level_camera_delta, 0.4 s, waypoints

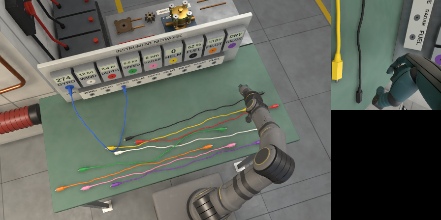R 374 1119 526, 60 71 37, -63 13 76, 21, tips 14 16 91, 13 63 92, 6 37 62. Base. Camera 1181, -1 93 37, 100 1 0

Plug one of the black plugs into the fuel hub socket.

R559528508504523499501t500500500i500500500m500500499 B500500500
